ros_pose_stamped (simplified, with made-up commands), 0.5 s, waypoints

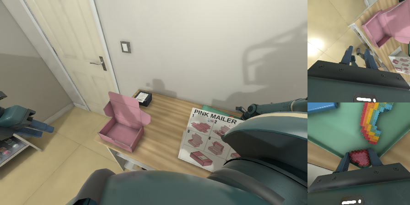R 223 -691 818, 4 0 -100, -16 -99 -1, 53. L 458 238 1096, 15 -30 -94, -17 -95 27, 36. Base. Head -25 42. Camera 105 -35 1421, 67 -31 -67, -42 -91 0
right_pose: {position: {x: 0.2226, y: -0.6912, z: 0.8182}, orientation: {x: -0.997, y: 0.079, z: -0.021, w: 0.003}}
right_gripper: {position: 0.0534}
left_pose: {position: {x: 0.4582, y: 0.2381, z: 1.0963}, orientation: {x: 0.983, y: -0.073, z: 0.089, w: 0.146}}
left_gripper: {position: 0.0360}
base: {forward: 0.0000, left: 0.0000, turn_left: 0.000}
head: {pan: -0.436, tilt: 0.732}

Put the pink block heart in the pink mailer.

right_pose: {position: {x: 0.2803, y: -0.6408, z: 0.9054}, orientation: {x: -0.997, y: 0.080, z: -0.020, w: 0.004}}
right_gripper: {position: 0.0487}
left_pose: {position: {x: 0.4581, y: 0.2382, z: 1.0964}, orientation: {x: 0.983, y: -0.073, z: 0.089, w: 0.146}}
base: {forward: 0.0000, left: 0.0002, turn_left: 0.000}
